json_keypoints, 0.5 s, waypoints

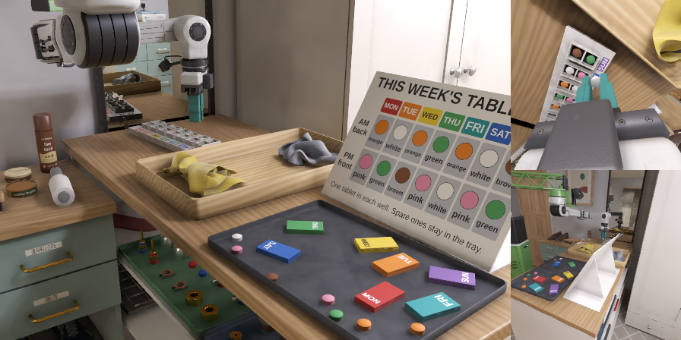R 758 123 112, -1 -1 -100, -94 -35 1, 16. Base. Camera -364 -707 464, 81 47 -34, 50 -87 0
{"arm": {"points": [759.0, 123.5, 232.1, 775.3, 129.2, 111.9, 741.1, 116.6, 112.2]}, "base": [0.0, 0.0, 0.000]}

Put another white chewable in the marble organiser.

{"arm": {"points": [856.5, 291.5, 221.5, 866.0, 295.1, 101.5, 846.8, 288.0, 101.5]}, "base": [0.1, 0.0, 0.000]}
